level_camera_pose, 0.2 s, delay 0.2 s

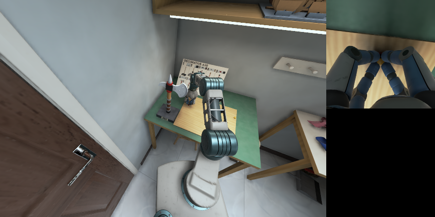R 243 740 693, 0 100 0, 90 0 43, 12, tips 0 -15 157, 15 0 157, 0 16 157, -16 0 157. Base. Camera 772, 0 77 64, 100 0 0
R561685423500600500590500543012t500500500i500500500m500500500r500500500 B500500500

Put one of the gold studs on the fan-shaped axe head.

R561684423500600500590500543000t500502499i497500499m500497499r503500499
